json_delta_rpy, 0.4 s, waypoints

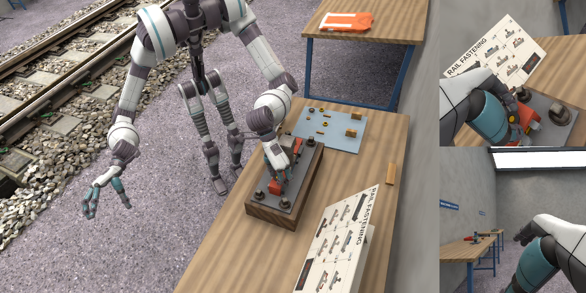R 613 -670 274, 77 -22 -60, 21 -79 57, 119, tips 21 -14 152, 30 130 154, 6 130 155. L 782 -43 192, 0 0 -100, -100 -8 0, 28, tips 22 -32 154, 30 -80 155, 6 -81 154. Base. Camera 1362 -418 1112, -67 20 -71, 44 88 -17

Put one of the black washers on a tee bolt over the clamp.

{"right": {"thumb": {"thumb_x": -0.1, "thumb_y": 0.1, "thumb_z": 0.0}, "index": {"index_x": 0.0, "index_y": -0.1, "index_z": 0.0}, "middle": {"middle_x": -0.1, "middle_y": -0.1, "middle_z": 0.0}}, "left": {"grip": 0.33, "thumb": {"thumb_x": -0.1, "thumb_y": 6.5, "thumb_z": 0.1}, "index": {"index_x": 0.0, "index_y": -8.5, "index_z": 0.1}, "middle": {"middle_x": 0.0, "middle_y": -7.5, "middle_z": 0.0}}}
